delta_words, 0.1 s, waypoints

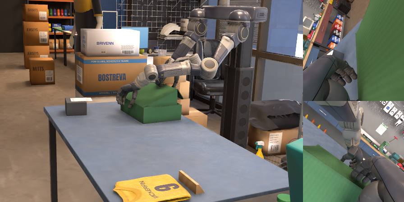R 97 431 2144, -38 90 -19, -80 -43 -42, 60, tips 15 8 124, 21 84 125, 4 84 125, -13 84 122, -28 86 109. L -120 516 2053, -28 95 -14, 71 11 -69, 40, tips 15 -19 124, 21 -74 126, 4 -75 125, -13 -75 122, -28 -77 109. Base. Camera 1385, 1 23 97, 100 -3 0

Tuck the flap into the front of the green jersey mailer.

R left 6 down 3 near 3 tipnear 1 tipleft 1 close 3t501502500i500500500m500500501r500500500l500500500 L right 0t500500500i500501499m500500500r500499500l500500500 B500500500
